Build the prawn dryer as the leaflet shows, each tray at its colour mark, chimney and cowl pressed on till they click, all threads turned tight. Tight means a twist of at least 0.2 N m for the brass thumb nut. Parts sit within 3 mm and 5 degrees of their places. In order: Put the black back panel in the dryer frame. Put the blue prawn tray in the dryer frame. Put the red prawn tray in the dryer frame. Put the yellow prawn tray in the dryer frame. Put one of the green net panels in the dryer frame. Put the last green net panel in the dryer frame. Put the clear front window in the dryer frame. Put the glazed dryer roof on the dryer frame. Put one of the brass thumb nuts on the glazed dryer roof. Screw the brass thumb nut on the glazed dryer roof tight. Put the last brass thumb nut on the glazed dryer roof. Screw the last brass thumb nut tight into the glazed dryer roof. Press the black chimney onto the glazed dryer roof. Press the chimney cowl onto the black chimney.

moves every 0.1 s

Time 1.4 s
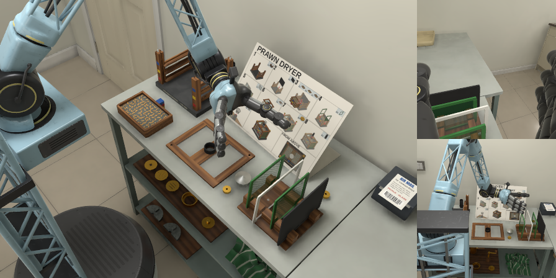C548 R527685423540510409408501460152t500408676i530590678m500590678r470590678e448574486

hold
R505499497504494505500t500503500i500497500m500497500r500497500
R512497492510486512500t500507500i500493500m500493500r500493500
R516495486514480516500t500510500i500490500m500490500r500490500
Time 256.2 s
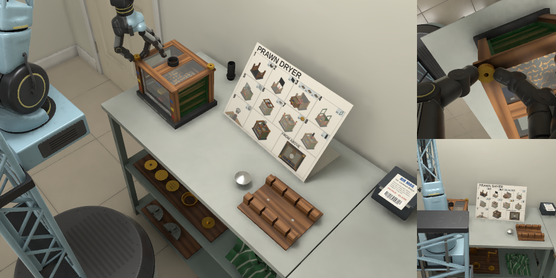C548 R432717552508600502595492530018t500478675i530599675m500519677r470595676e395552495

R500500500500504500500
R500500500500504500500
R500500500500504500500
R500500500500503500500
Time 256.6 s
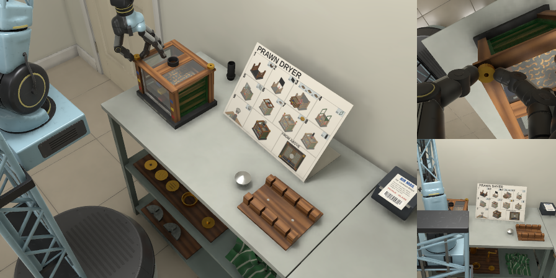C548 R432717552508600502596492526018t500478675i530599675m500519677r470595676e394552495

R500500500500503500500
R500500500500504500500
R500500500500504500500
R500500500500504500500
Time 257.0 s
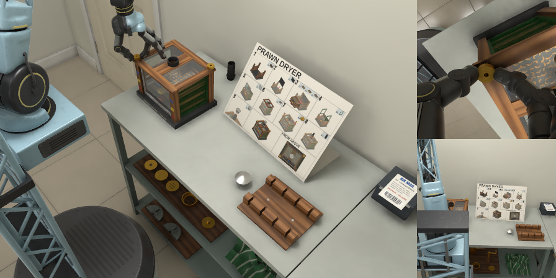C548 R432717552508600502597492522018t500478675i530599675m500519677r470595676e394552495

R500500500500504500500
hold
hold
Rt500520492i500499500m500471487
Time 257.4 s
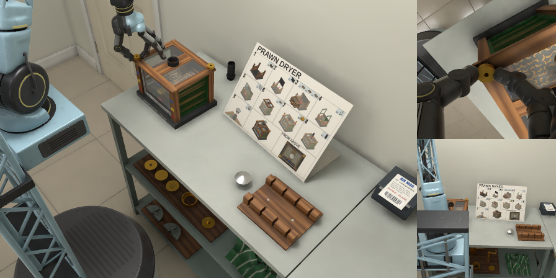C548 R432717552508600501598492519018t500478675i530599675m500519677r470595676e393552495

Rt500507498m500489497
Rt500499500i500501500m500500501
Ri500501500m500501500
Rt500499500
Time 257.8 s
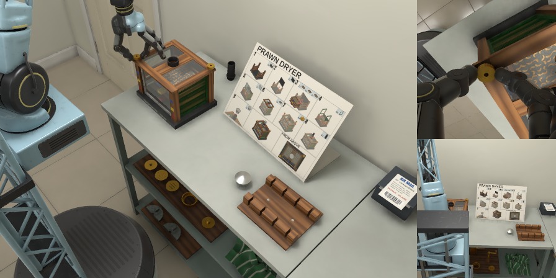C548 R432717552508600501598492519022t500476676i530599675m500521678r470595676e393552495

Rm500500499
Rt500498499m500502499
Rt500496499m500504499
Rm500504500
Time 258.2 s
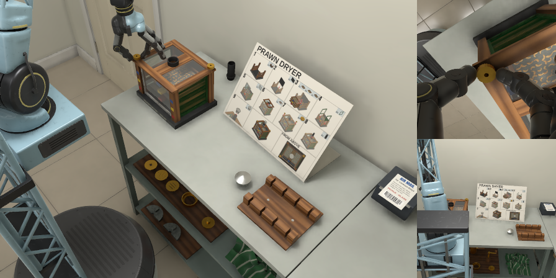C548 R432717552508600501598492519027t500474675i530599675m500524677r470595676e393552496

Rt500497500i500505497r500505497
Ri500513492m500502501r500516491
R500499500t500499501i500515491r500520488
Ri500515490r500519489
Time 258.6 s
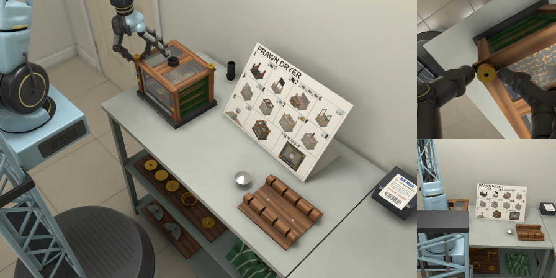C548 R432717552508600501598492519032t500471675i530612667m500526678r470611667e393552495

Ri500511491r500513491
Rr500509493
Ri500505496r500505495
Ri500504496r500504497
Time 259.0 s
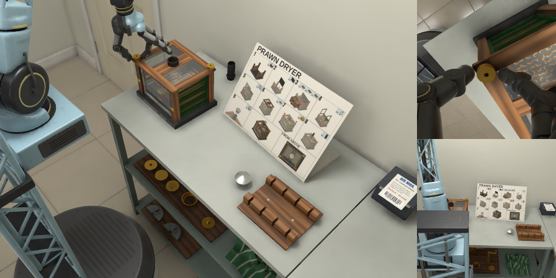C548 R432717552508600501598492519032t500471676i530617664m500526678r470622659e393552495

R500498500t500499500m500501500r500503498
R501488500i500506494
R504477501502501499500t500498500i500506495m500503500
R519473504509505496500t500495500m500506500
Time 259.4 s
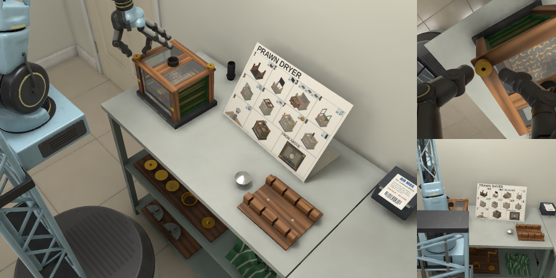C548 R433710553509600504598491517035t500470676i530624657m500528678r470625657e392550491

R536478509515510493500t500494500m500506500
R551485512520515492500
R557491515523517491500
R559497515522517492500
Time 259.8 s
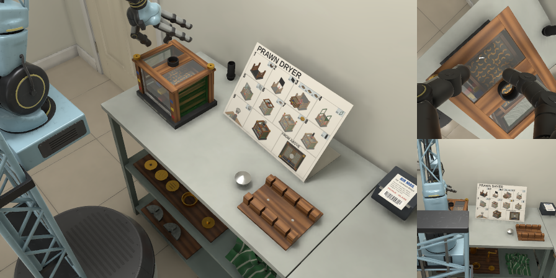C548 R451705558521595525598479496045t500465676i530625657m500533678r470625657e394548484

R560503516519517493500
R561509517515518496500
R559515517511517499500
R558520517509517501500
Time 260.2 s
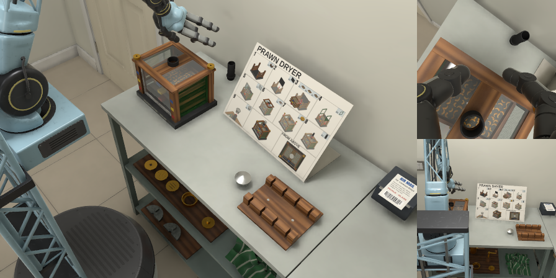C548 R479708566534586537591479465046t500464676i530625657m500533678r470625657e408553489

R556525517508517502500
R554530516508517503500
R552533516508516503500
R551537515507516504500
